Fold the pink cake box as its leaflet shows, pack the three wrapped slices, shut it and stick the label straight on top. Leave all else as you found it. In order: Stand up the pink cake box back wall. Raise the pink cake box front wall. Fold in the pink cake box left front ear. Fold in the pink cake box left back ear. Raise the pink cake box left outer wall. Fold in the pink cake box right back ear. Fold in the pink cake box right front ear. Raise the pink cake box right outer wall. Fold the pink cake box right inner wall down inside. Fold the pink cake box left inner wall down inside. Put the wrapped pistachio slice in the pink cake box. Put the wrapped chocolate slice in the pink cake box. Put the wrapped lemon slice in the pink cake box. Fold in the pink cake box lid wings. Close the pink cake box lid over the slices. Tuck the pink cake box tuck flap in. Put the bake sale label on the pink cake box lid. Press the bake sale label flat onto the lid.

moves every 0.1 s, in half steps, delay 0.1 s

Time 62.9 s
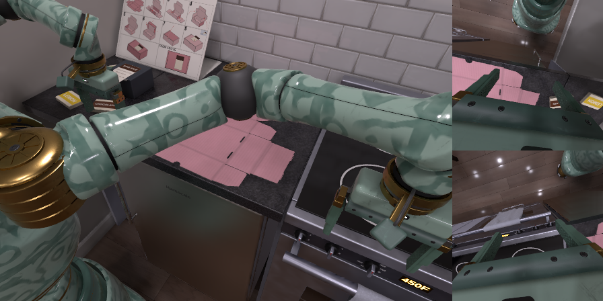C542 R558595304500600499412501548110e507559353 L427607398500600501412500548110e367550438

hold
R498500499 B499498500
B497494501
L499498497 B495487503
B493480504
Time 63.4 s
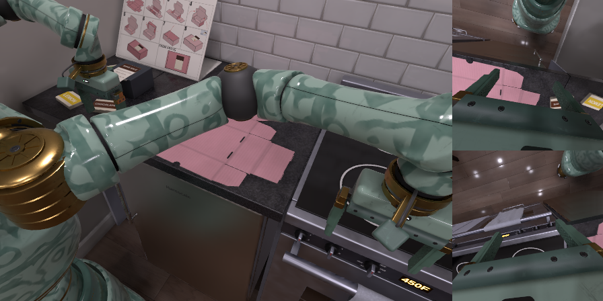C542 R559595303500600499412501548110e509559352 L428607396500600500412500548110e368550436

R502500497 B490474505
L501500498 B488469506
B487465507
B485461507
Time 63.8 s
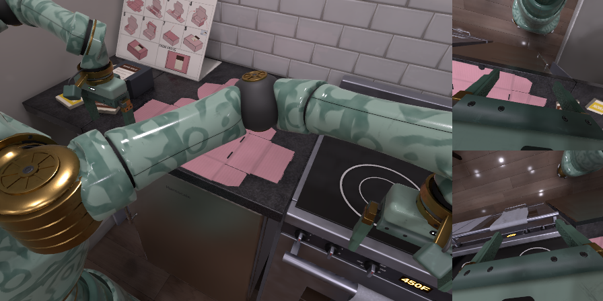C542 R568595295500600499411501546110e517559344 L436607386500600501411500546110e375550426

B484458508
B484457508
B484457508
B484458508
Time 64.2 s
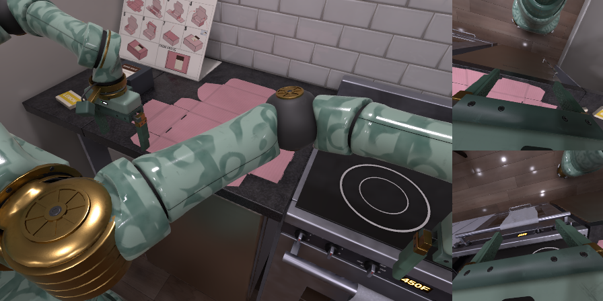C542 R582595285500600499410501544110e529559332 L447607373500600501410500544110e385550411

B484460508
B485463507
B487467506
B490471505
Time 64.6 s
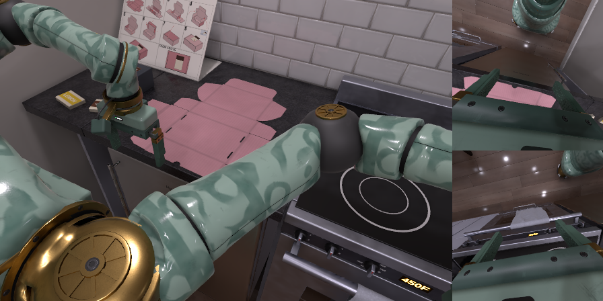C542 R594595276500600499409501542110e540559322 L457607361500600501409500542110e395550398

B492477504
B494483503
B496490502
hold
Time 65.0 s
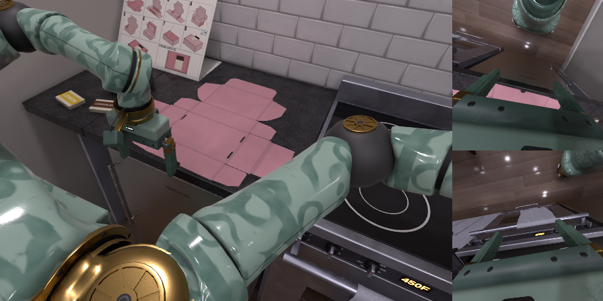C542 R600595272500600499409500542110e546559318 L462607356500600501409500541110e399550392

hold
hold
hold
hold
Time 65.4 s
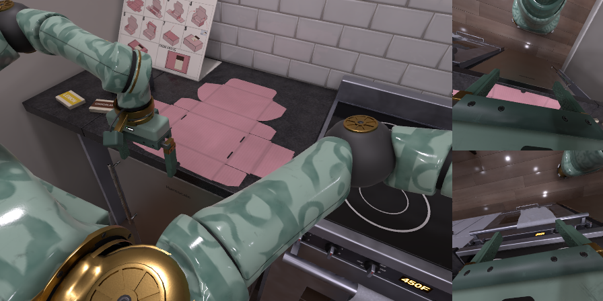C542 R599595272500600499409501542110e546559318 L462607356500600501409500541110e399550392

E504499
E524496
E555492
E587487
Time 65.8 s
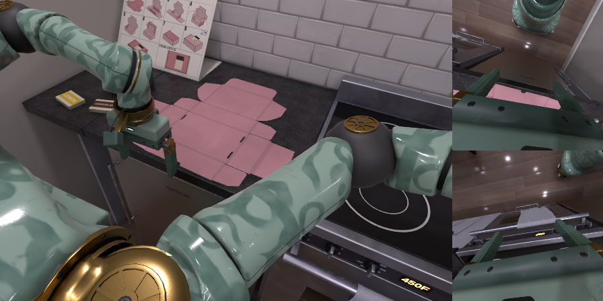C542 R599595272500600499409501542110e546559318 L462607356500600501409500541110e399550392

E608484
E610483
E592486
E559491
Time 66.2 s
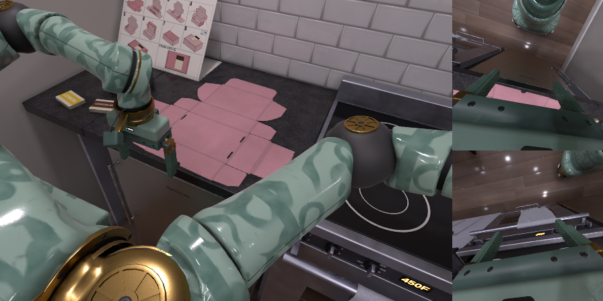C542 R599595272500600499409501542110e546559318 L462607356500600501409500541110e399550392

hold
hold
hold
hold
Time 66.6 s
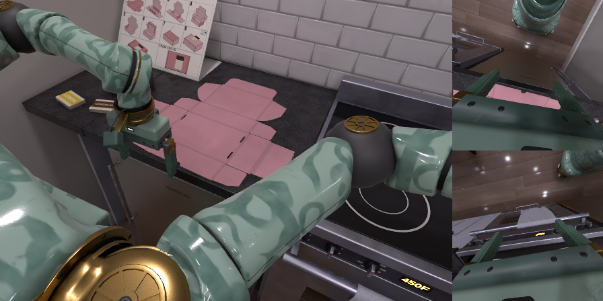C542 R599595272500600499409501542110e546559318 L462607356500600501409500541110e399550392

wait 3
R499498498498500501500
R498496499494498502500
R497490497488498503500
R494486495480496504500
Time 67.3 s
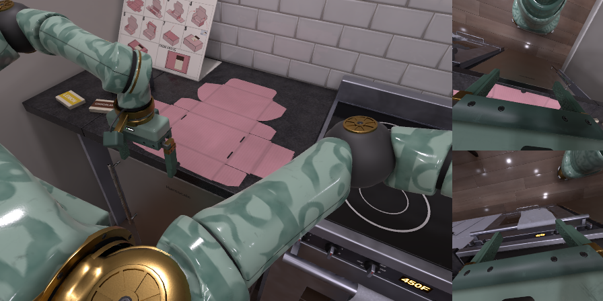C542 R599594272499600495409501541110e545559318 L462607356500600501409500541110e399550392

R494480493474496505500
R492474494467496508500e491522513
R491466492459494510500e489528514
R491458497453494510500e486532517
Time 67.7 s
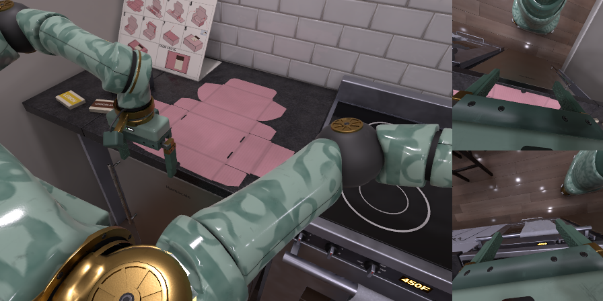C542 R598589271494596471407506537110e543563321 L462607356500600501409500541110e399550392

R490448503447494510500
R488438510438494508500
R487428520431492506500e474544524
R485418536424492504500e471552523
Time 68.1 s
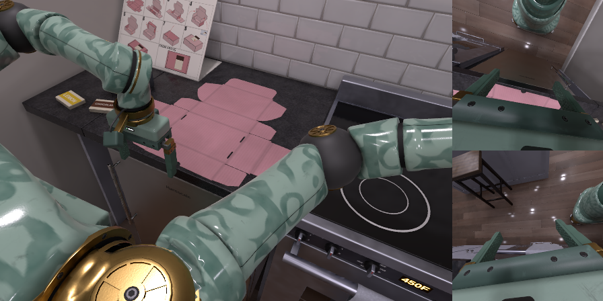C542 R595576273492574433405515528110e539570326 L462607356500600501409500541110e399550392

R482410558417494502500e468554520
R476404582412492497500e463556521
R468404612404490493500e458562519
R457410644400488486500e453568516
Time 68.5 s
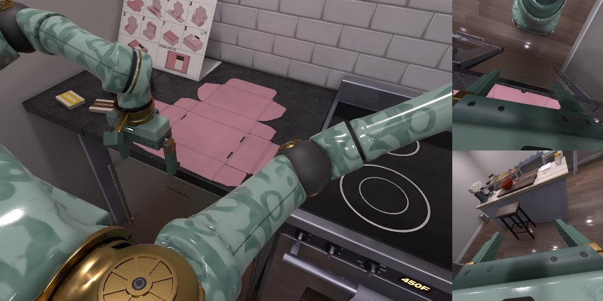C542 R590557291498519402405529508110e531582330 L462607356500600501409500541110e399550392

R439424676396486479500
R417444708392482473500
R387466733389478464500
R357484742385478450500
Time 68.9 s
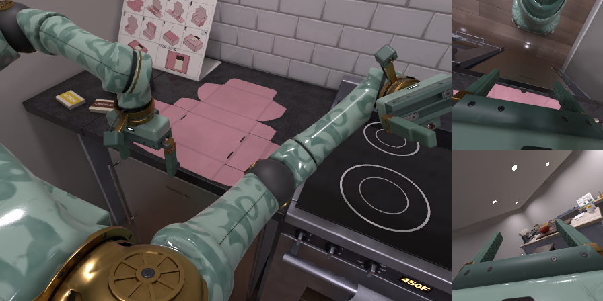C542 R573545333506445417414539468110e519597332 L462607356500600501409500541110e399550392

R342482726383486436500
R352472692385506421500
R377476663390528411500
R413512649396546408500
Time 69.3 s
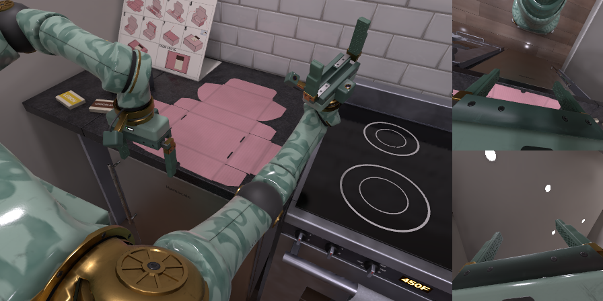C542 R543541375464408483433538436110e523604326 L462607356500600501409500541110e399550392

R448566642400558409500e602486422
R494620629405566411500e601478412
R541648605415572417500e595470405
R566612568440566436500e580462412
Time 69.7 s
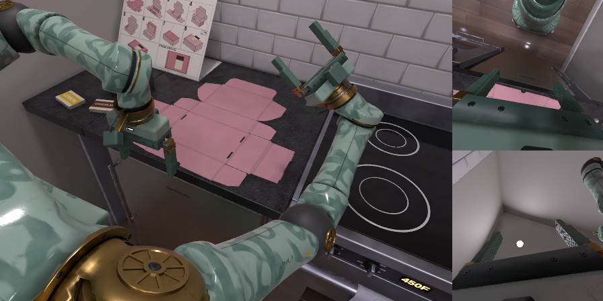C542 R542567404430467564428540443110e542600310 L462607356500600501409500541110e399550392

R547526532475546472500e561460432
R512454513501524504500e541464457
R493428506509512522500e529468473
R493434504507508529500e522472477
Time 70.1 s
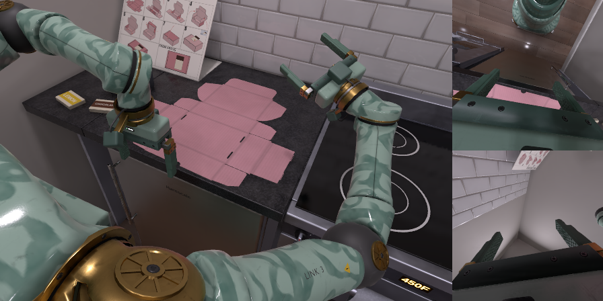C542 R545561407442468575420538454110e551593300 L462607356500600501409500541110e399550392

R497446505499506534500e518472478
R502468508492508536500e517476480
R508488512486510537500e517474474
R511510516478510538500e515476475
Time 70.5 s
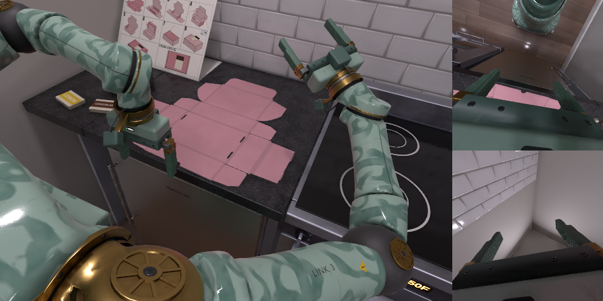C542 R545554409456459580410514458110e555587295 L462607356500600501409500541110e399550392

R516530518470512538500e514476477
R518548524463516538500e513476480
R515560531454520536500e511476486
R508564535450520529500e506478498
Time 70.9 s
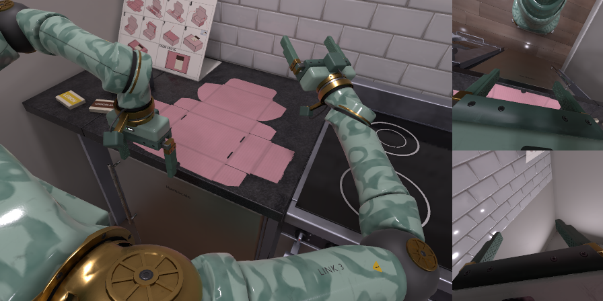C542 R549564414476472593407479470110e558582291 L462607356500600501409500541110e399550392

R501558531450520523500
R495554524453520516500
R492554515453520512500e500482513
R489556505455518509500
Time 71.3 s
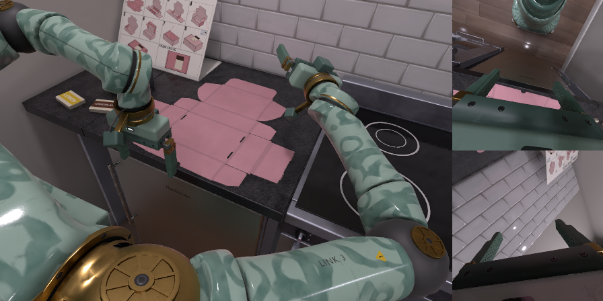C542 R548576420493504600408460495110e558578293 L462607356500600501409500541110e399550392

R486558496454516507500
R486554487455516503500
R487554479456516500500
R488550472458514500500
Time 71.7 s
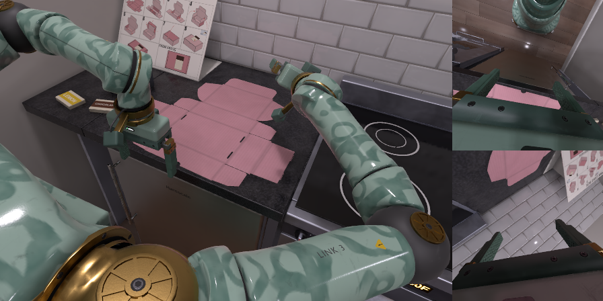C542 R545589417505539592411460522110e558574295 L462607356500600501409500541110e399550392

R488546468460512497500
R489540464461510495500
R489536462463508494500e497490511
R490532459467508493500
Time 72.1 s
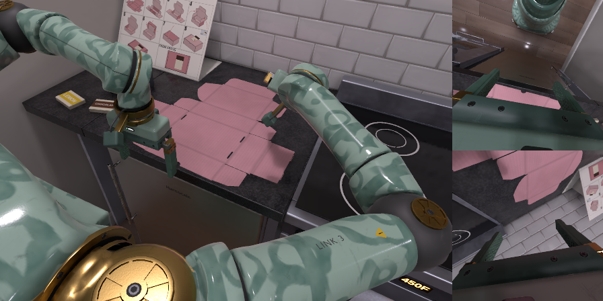C542 R543597410512560579412469536110e557571297 L462607356500600501409500541110e399550392

R493526461471508492500
R497520461472506491500
R497516461474506491500
R497512463476504490500
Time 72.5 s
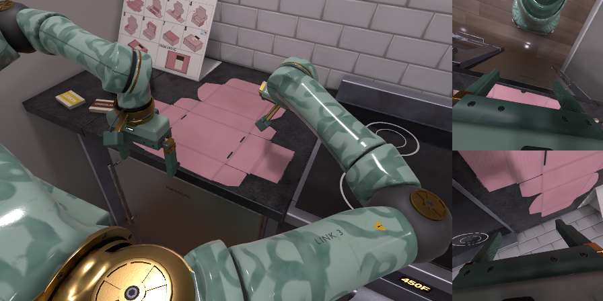C542 R542602401520574564413484546110e557568298 L462607356500600501409500541110e399550392

R499510467479504492500
R500508473483502491500e497498509
R500506477485502492500
R500502479488502493500
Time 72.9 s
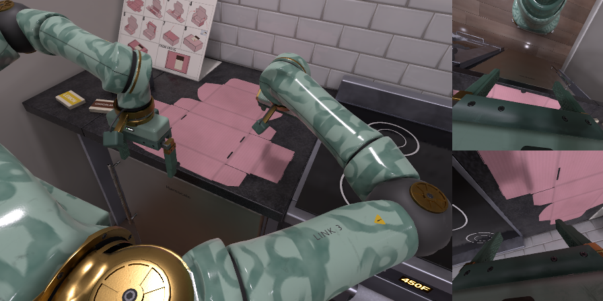C542 R542604396525580555413495548110e557567300 L462607356500600501409500541110e399550392

R499500484490502495500
R500500487
R500500492498500499500
R501500496498500499500
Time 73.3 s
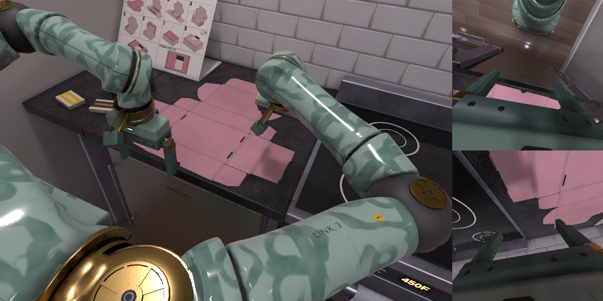C542 R542604393528582551413499549110e557566299 L462607356500600501409500541110e399550392

hold
hold
hold
hold
R508530514500500500460 L487498556509502495482
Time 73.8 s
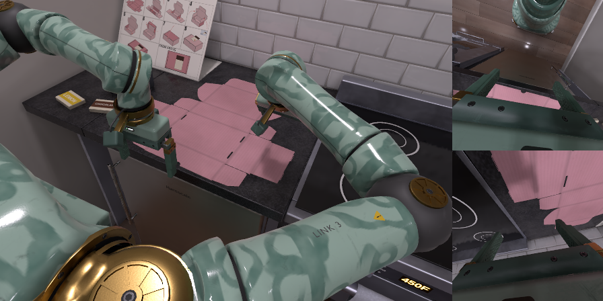C542 R543604393528582550413500549110e557566300 L462607356500600501409500541110e399550392

R518562532500500500460 L477498611520504490465
R521580542500500500460 L470498638523504487500
R520572538500500500460 L469496636525504486482e418528518
R514544521500502500460 L471494636526504488500e423540514
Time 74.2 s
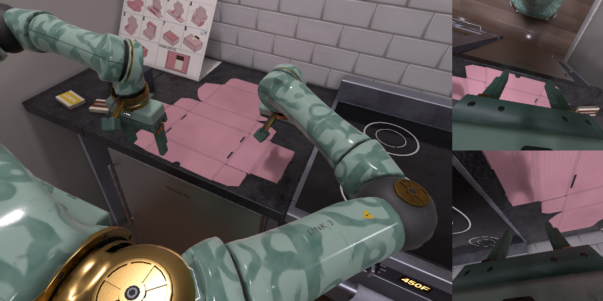C542 R547619400528582549413500549038e554573304 L456607382509598515410501544057e383554396

R504514507502500499462 L471494634526504488482
L469496636526502488500
L471494636525502486482
L472494638525504486500
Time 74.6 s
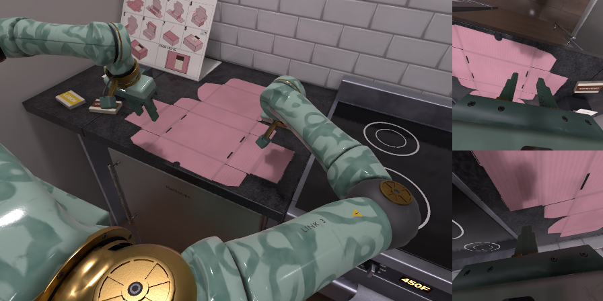C542 R547621401528582550413500549000e554574305 L451606407516594530411500546025e369562397

L472494638526504488487
L475498633526504488500
L479504627524504489494
L493520611518502491500
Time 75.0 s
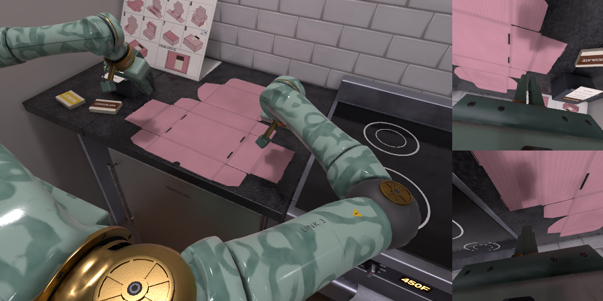C542 R547621401528582550413500549000e554574305 L445606435524586544413500549000e361570397

L507540596512502492500
L525560578
L531566564
L523544537504500499500
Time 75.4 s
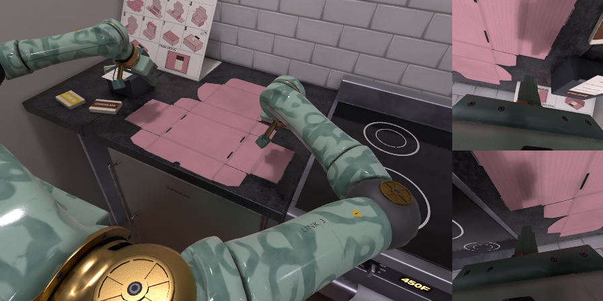C542 R547621401528582550413500549000e554574305 L448617455528583549413500550000e368578397

L510516512
hold
hold
hold
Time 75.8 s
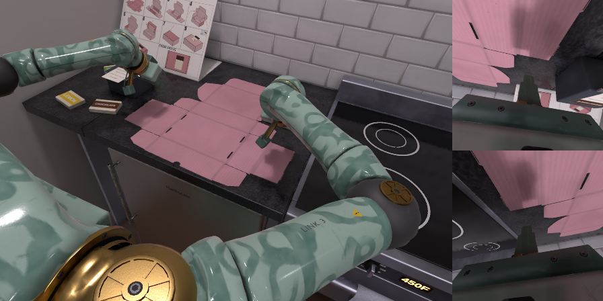C542 R547620401528582550413500549000e554574305 L449619457528582550413499550000e369579396

hold
hold
L501496498
hold
L502498499
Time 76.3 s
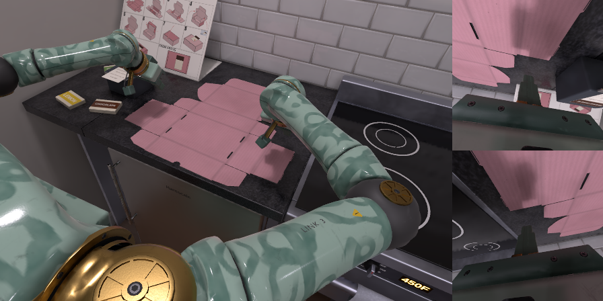C542 R547621401528582550413500549000e554574305 L449619457528582550413499550000e369579396

hold
hold
R506534513498500501500 L501532512500498500500
R512566526 L503564524
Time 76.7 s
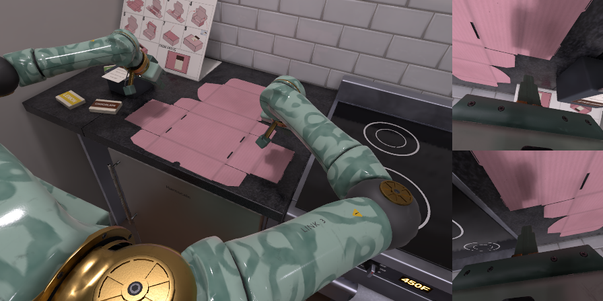C542 R548623402528582550413500549000e553575306 L450621458528582551413499549000e371580396

R510572520 L502570520
R503552503498498501500 L499548502501500502500
R491526476496498501500 L488522474497500503500
R483508457495498504500 L481508451493498504500
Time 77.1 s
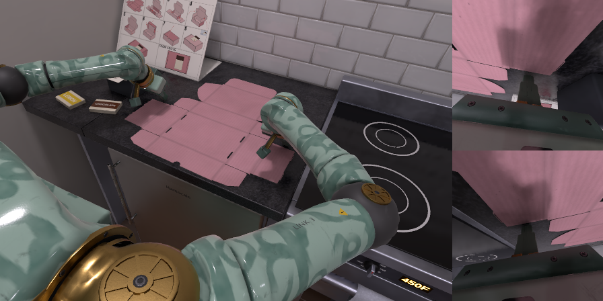C542 R548634403527583548413500548000e552580307 L449632459527583550413499549000e372585395

R482506445491498505500 L477502442491498505500
R481506443491498505500 L478502440491498505500e466492499
R481506441489498505500 L477504438491498505500
R479506442489498505500 L476504438489498505500
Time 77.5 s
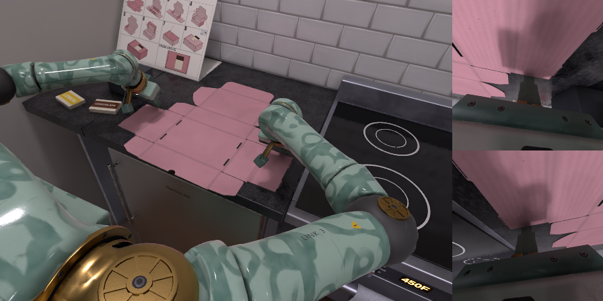C542 R544634391523587544412500547000e555579300 L444633446523586546412499547000e364584395

R479506442489498505500 L476504438489498505500
R479506442489500505500 L477504438490500507500
R479506442489500505500 L477504438490500507500
R482506445489498505500 L479504442489498505500
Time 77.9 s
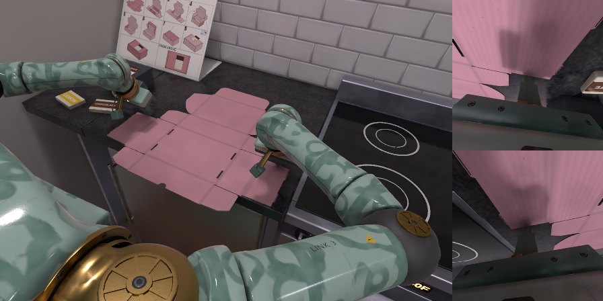C542 R541634382521590539412500547000e558578294 L440633435520589541412499547000e359583394

R487506462 L487504462
L493502483
hold
hold
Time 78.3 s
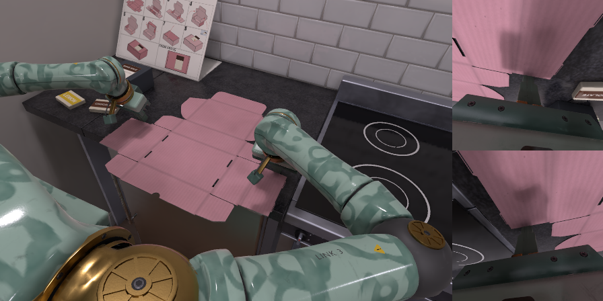C542 R539634378519591538411500546000e558577292 L439633430519590539411499546000e357583394

R499464504496506507500 L496466495
R500430513495510518500 L497436484498500501518
R501432516498518528500 L516438447497500503500
R504468513496522535500 L535472406493500504526
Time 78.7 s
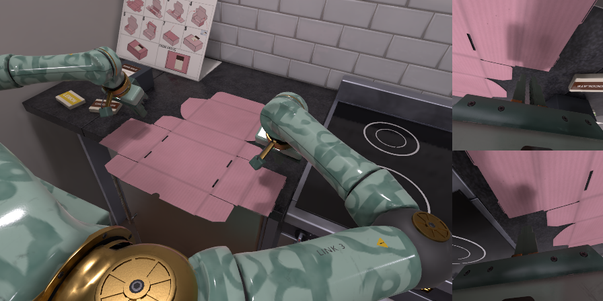C542 R539623380509594534417489555000e559573293 L440623423518591537411499546032e358578395

R506490513497524538500 L549492383493500504500
R506494513497526538500 L551500375491500505517
R505496511495528541500 L550502373491500505500
R506498513497528545500 L552502372493500504518
